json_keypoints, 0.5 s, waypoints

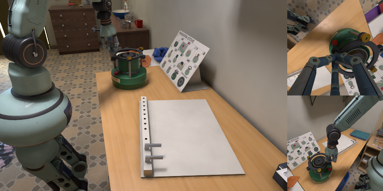R 351 301 247, 11 4 -99, 92 39 12, 2, tips 0 -7 145, 9 4 145, -9 5 145. Base. Camera 239 -846 644, 21 82 -53, 97 -26 -1
{"arm": {"points": [337.5, 295.6, 366.2, 340.7, 296.5, 245.7, 360.8, 304.9, 248.3], "thumb": [0.0, -7.0, 144.7], "index": [8.7, 4.5, 145.3], "middle": [-8.8, 4.7, 144.8]}, "base": [0.0, 0.0, 0.000]}

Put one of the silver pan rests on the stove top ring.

{"arm": {"points": [337.3, 295.4, 356.8, 337.2, 294.9, 235.9, 364.3, 306.4, 239.5], "thumb": [0.0, 5.0, 137.8], "index": [-17.3, -4.4, 127.3], "middle": [15.2, -3.3, 128.8]}, "base": [-0.1, 0.0, 0.000]}
